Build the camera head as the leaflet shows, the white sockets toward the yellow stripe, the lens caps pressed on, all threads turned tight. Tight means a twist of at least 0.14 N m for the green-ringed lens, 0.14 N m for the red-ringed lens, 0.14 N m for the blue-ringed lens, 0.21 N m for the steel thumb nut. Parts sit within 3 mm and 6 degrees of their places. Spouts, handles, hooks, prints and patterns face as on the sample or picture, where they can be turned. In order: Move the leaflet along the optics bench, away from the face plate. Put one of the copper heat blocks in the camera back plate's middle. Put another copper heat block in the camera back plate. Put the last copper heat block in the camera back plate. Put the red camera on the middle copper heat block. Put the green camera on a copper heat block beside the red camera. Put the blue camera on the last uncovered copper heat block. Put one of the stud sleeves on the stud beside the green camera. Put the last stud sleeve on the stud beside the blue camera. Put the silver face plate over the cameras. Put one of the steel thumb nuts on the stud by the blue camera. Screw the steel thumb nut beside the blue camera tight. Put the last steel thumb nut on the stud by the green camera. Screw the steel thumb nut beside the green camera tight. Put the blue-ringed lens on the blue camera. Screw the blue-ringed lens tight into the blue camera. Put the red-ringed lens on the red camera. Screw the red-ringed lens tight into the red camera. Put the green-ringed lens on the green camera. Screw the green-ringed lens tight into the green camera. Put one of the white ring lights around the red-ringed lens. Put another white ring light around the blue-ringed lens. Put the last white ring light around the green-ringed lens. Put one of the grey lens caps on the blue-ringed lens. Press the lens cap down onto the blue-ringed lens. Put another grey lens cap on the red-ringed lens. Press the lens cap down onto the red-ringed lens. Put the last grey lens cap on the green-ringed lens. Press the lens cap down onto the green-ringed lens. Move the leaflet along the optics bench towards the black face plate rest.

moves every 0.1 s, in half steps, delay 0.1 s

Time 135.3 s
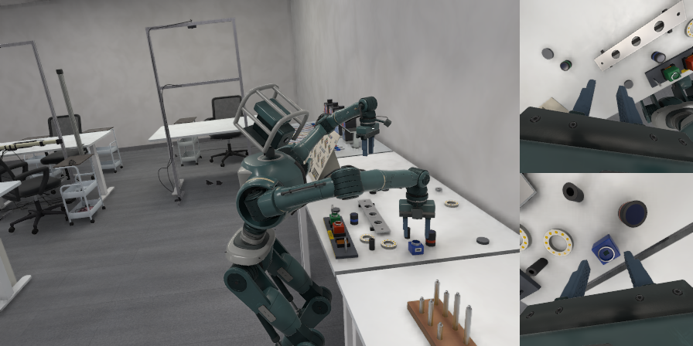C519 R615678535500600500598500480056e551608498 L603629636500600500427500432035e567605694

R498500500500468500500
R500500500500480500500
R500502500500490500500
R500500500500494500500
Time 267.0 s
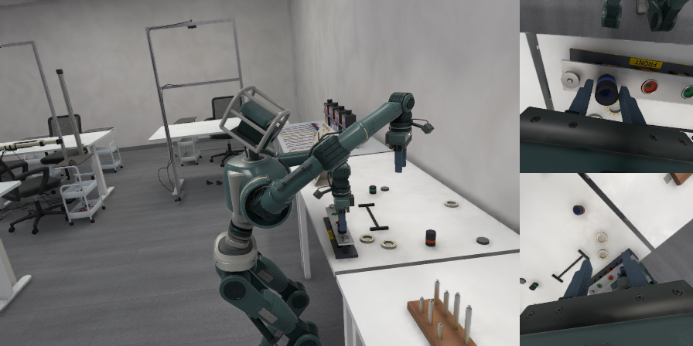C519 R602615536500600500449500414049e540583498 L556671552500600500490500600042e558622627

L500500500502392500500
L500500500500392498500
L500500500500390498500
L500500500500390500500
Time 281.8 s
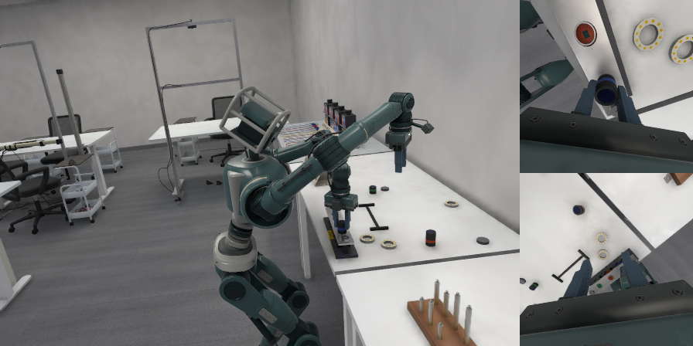C519 R602615536500600500449500414049e540583498 L556671552500600500580500440032e555608627

L500500500500600502495
L500500500500602500500
L500500500500602500500
L500500500500602502500
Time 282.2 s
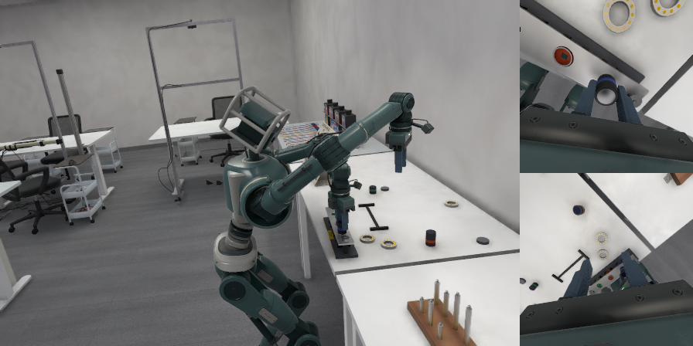C519 R602615535500600500449500414049e540583498 L556671552500600500513500401032e556613627

L500500500500602502500
L500500500500602502500
L500500500500602502500
L500500500500602500500
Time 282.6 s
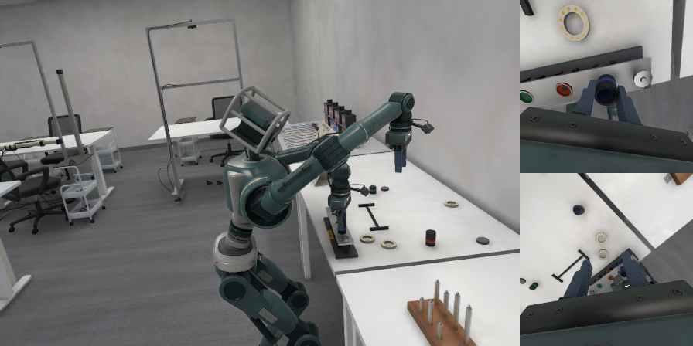C519 R602615536500600500449500414049e540583498 L556671552500600500448500415032e557615627

L500500500500604500500
L500500500500604502500
L500500500500602502500
L500500500500602500500
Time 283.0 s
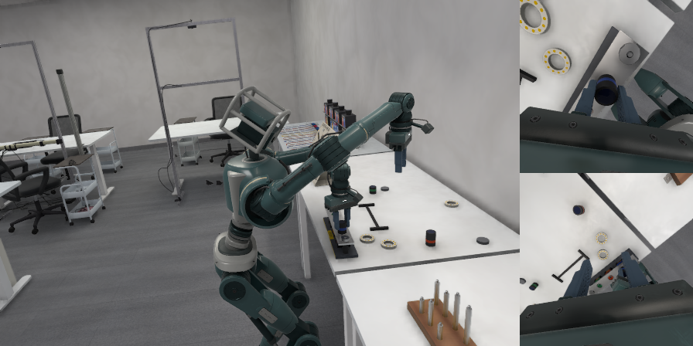C519 R602615536500600500449500414049e540583498 L556671552500600500403500477032e557618627

L500500500500602500500
L500500500500602502500
L500500500500602502500
L500500500500602500500
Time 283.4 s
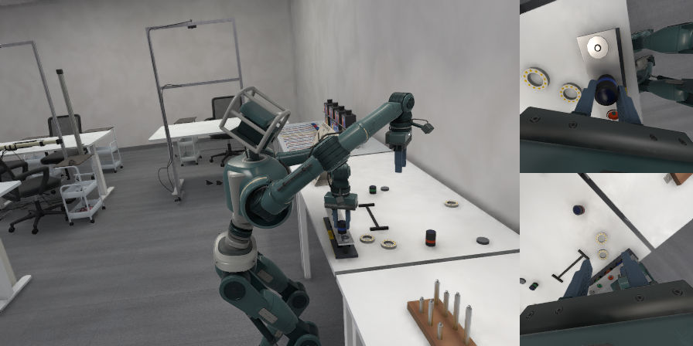C519 R602615536500600500449500414049e540583498 L556671552500600500420500560032e558621627

L500500500500602500500
L500500500500602502500
L500500500500604502500
L500500500500604500500
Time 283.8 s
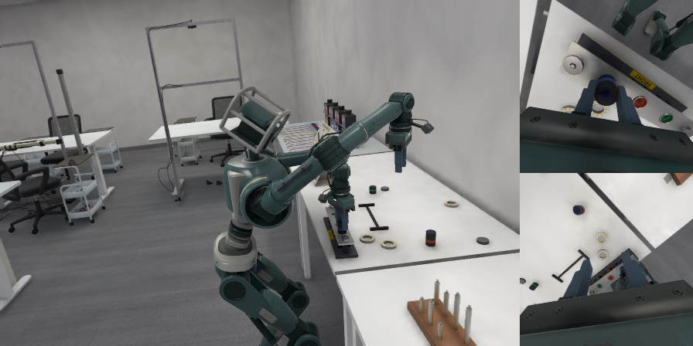C519 R602615536500600500449500414049e540583498 L556671552500600500476500597032e558622627

L500500500500602500500
L500500500500602500500
L500500500500602500500
L500500500500602500500
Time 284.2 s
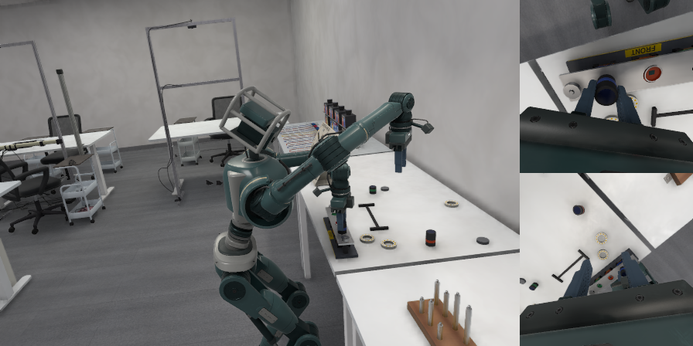C519 R602615536500600500449500414049e540583498 L556671552500600500560500580032e558624627

L500500500502602500500
L500500498502596500500
L500500500500560500500
L500500500500520500500
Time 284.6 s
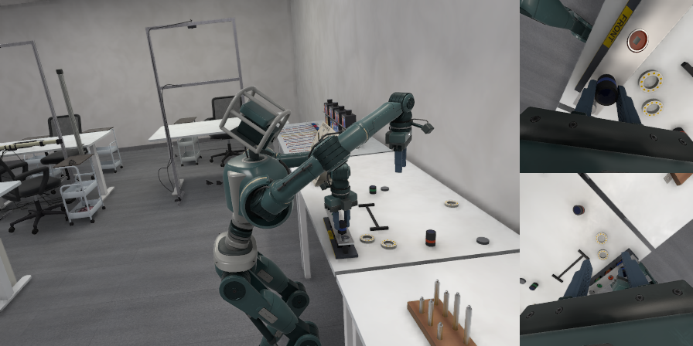C519 R602615536500600500449500414049e540583498 L556671552500600500596500527032e558624627

hold
hold
L500500498500454500510
L500500498500408500500
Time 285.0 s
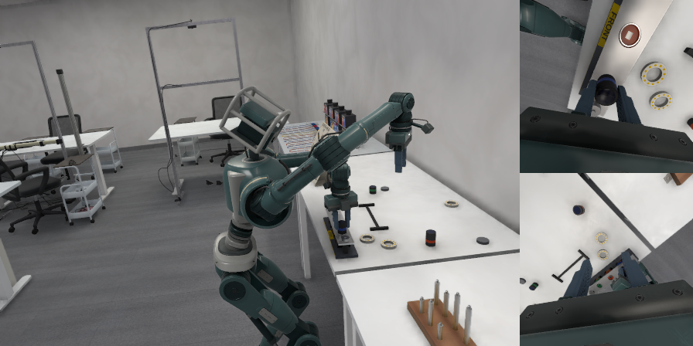C519 R602615536500600500449500414049e540583498 L556671552500600500598500518032e558625627

L500500500500394500500
L500500502502392500500
L500500500502390500500
L500500500500392500500
